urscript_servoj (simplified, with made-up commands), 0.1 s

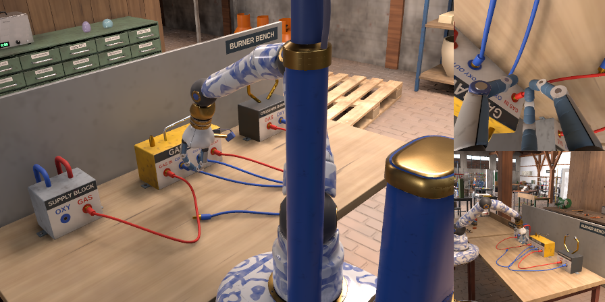R joints 52 42 52 95 -39 46 -100, 597 -128 92, 27 3 -96, -38 92 -7, 15, tips 0 -30 147, 8 4 147, -7 4 147. Torso joints 488. Base. Camera -421 579 743, 69 -57 -44, -65 -75 -6
servoj([0.9031, 0.7391, 0.9109, 1.6529, -0.6796, 0.8098, -1.7464])
rq_move(227)
set_thumb([0.000, -0.030, 0.147])
set_index([0.008, 0.004, 0.147])
set_middle([-0.007, 0.004, 0.147])
set_torso([0.488])
set_base([0.000, 0.000, 0.0000])

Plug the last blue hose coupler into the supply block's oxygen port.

servoj([0.9896, 0.5980, 0.9760, 1.9063, -0.7547, 0.6829, -1.7730])
rq_move(228)
set_index([0.007, 0.004, 0.147])
set_base([0.000, 0.000, 0.0003])
